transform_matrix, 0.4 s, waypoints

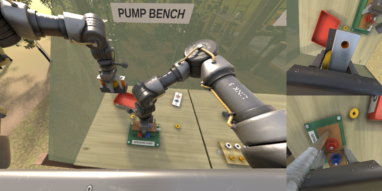R 362 -8 80, -1 0 -100, 100 -9 -1, 56. L 527 171 257, 0 0 -100, -100 9 0, 56. Base. Head 0 50. Camera 128 0 648, 64 0 -77, 0 -100 0
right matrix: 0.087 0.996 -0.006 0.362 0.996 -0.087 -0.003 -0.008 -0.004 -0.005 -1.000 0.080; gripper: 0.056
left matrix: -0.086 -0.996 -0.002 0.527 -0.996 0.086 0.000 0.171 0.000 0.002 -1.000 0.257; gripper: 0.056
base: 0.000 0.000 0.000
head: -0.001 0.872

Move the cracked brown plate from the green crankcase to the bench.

right matrix: 0.078 0.997 0.005 0.361 0.997 -0.078 -0.003 -0.008 -0.002 0.005 -1.000 0.089; gripper: 0.046
left matrix: -0.086 -0.996 0.002 0.527 -0.996 0.086 -0.003 0.171 0.002 -0.002 -1.000 0.259; gripper: 0.046
base: 0.001 0.000 0.000
